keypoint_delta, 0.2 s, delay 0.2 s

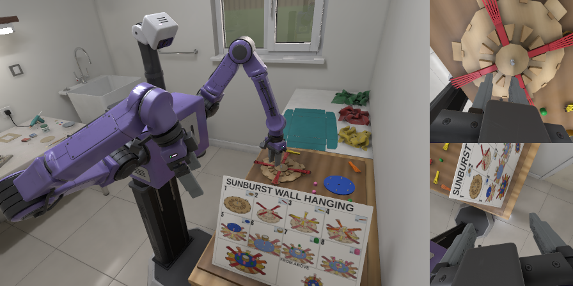R -84 386 479, 31 95 3, 11 0 -99, 94. L 220 722 974, 0 100 0, 52 0 -85, 30. Base. Camera 791, -5 52 85, 100 9 0

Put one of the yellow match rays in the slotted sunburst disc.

R500500499500500501500500501 L418501412466500493534500507 B500500500
